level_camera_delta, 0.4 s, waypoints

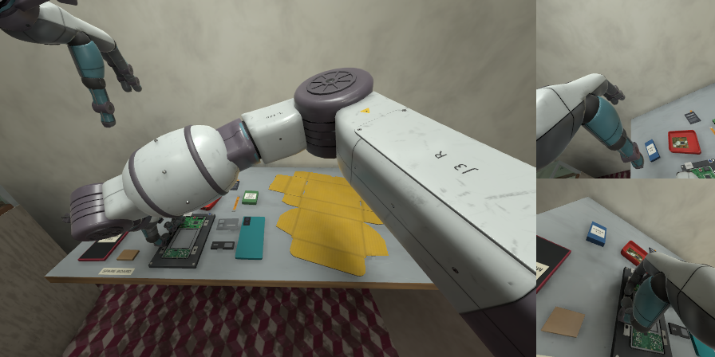R -297 436 376, 1 100 6, 19 -6 98, 0, tips 24 43 133, 27 72 135, 9 53 90. L -321 57 423, -7 94 34, 13 35 -93, 119, tips 22 14 152, 30 -130 154, 6 -130 154. Base. Camera 1247, 0 52 85, 100 0 0

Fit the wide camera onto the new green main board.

R502486506500500500500t501504498i501496498m500500494 L500500500499500499500 B500500500
